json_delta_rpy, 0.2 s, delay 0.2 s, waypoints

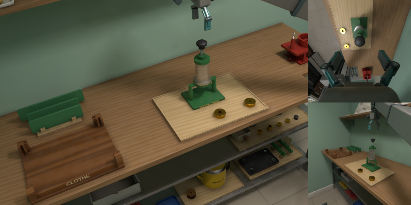R 797 -464 381, 0 0 -100, -7 -100 0, 96. Camera 1422 634 1035, -26 -73 -63, -91 41 -10

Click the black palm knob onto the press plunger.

{"done": true}
